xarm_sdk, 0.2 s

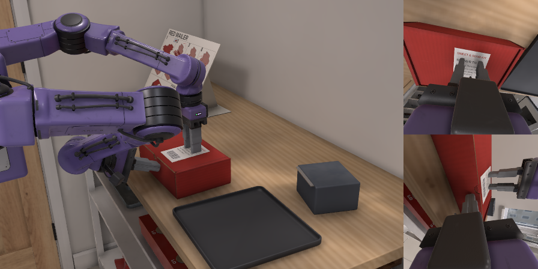R 454 -26 57, 92 -4 -39, 39 -1 92, 0. L 572 -29 87, 2 0 -100, -4 -100 0, 30. Base. Camera 26 -1025 596, 46 80 -39, 86 -51 -3
right.set_servo_cartesian([453.8, -25.7, 57.2, 112.8, 0.4, 87.5])
right.set_gripper_position(0)
left.set_servo_cartesian([571.6, -28.9, 86.9, 180.0, -1.3, -2.5])
left.set_gripper_position(271)
base.move(0.0, 0.0, 0.0)

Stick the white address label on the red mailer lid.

right.set_servo_cartesian([456.1, -25.8, 57.2, 112.7, 0.4, 87.4])
left.set_servo_cartesian([546.7, -28.3, 81.8, 179.8, -0.2, -2.3])
base.move(-0.1, 0.0, 0.0)
